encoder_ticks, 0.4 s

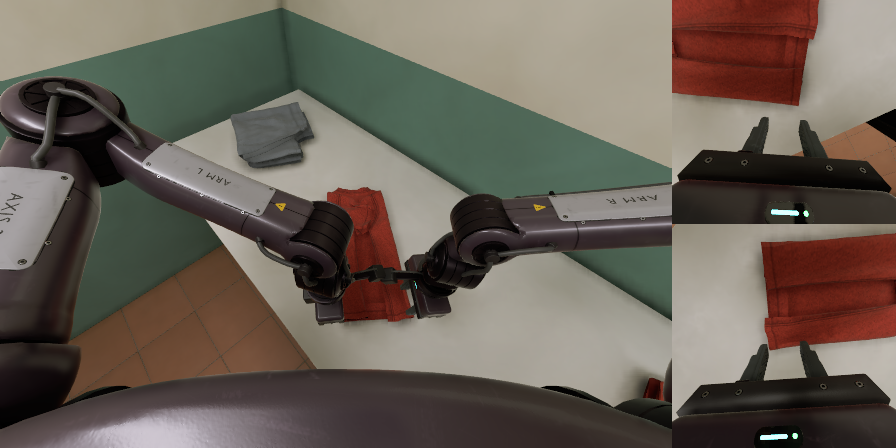R joints 104 52 -124 136 -61 -14 73, 320 -163 79, 8 10 -99, 99 9 9, 45. L joints 97 14 -111 124 -69 -11 113, 309 7 87, 10 -6 -99, -99 -9 -9, 43. Torso joints 735. Base. Head 0 54. Camera 128 -2 636, 58 0 -81, 0 -100 0
3228,2640,636,3600,1351,1886,2877,45,3157,2206,790,3464,1262,1923,3339,43,735,0,0,2048,2048,2667

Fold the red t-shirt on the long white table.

3162,2673,648,3599,1363,1836,2832,45,3114,2131,783,3407,1277,1894,3361,46,734,0,0,2048,2048,2666
